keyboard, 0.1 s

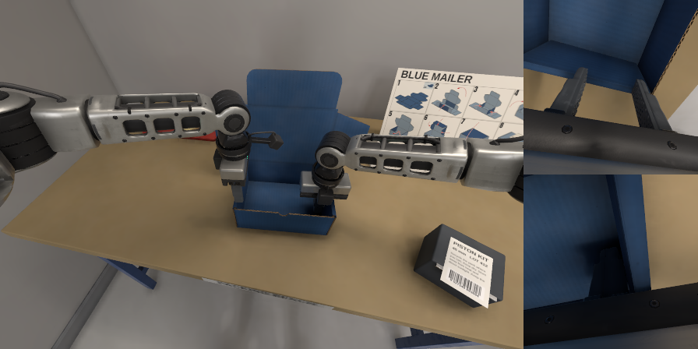R 153 497 317, 4 100 -1, 99 -4 -10, 0. L -53 413 322, 1 100 0, -6 0 -100, 55. Base. Head 0 49. Camera 521, 0 75 66, 100 0 0

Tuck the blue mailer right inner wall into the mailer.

R> a1 r20
